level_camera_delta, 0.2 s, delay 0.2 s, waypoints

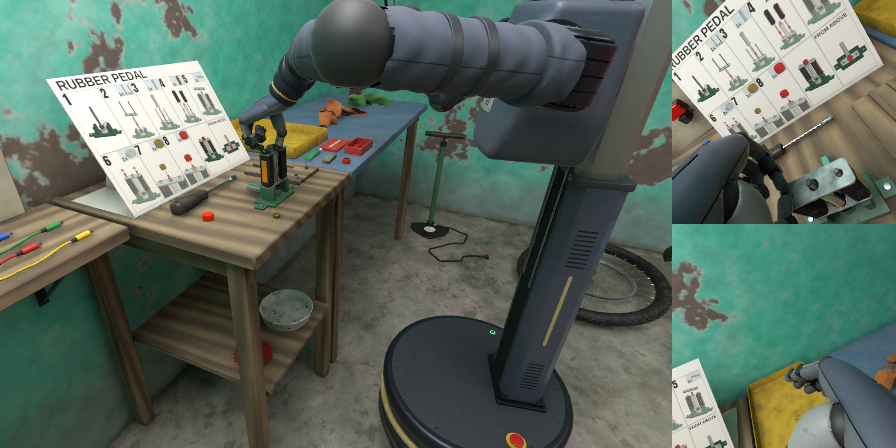R -6 101 1181, -74 57 -36, -48 -7 88, 96, tips 15 -12 123, 21 106 124, 4 106 125, -13 107 122, -28 104 102. L -148 272 812, 1 100 -1, 96 -1 -27, 0, tips 18 -35 106, 19 -55 107, 6 -44 66, -10 -40 59, -21 -40 53. Base. Camera 1190, 1 48 88, 100 -3 0

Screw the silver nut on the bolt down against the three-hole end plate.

R500500501 L498501503501577500500t500496498i500504498m500500497r500499498l500499498 B501500500
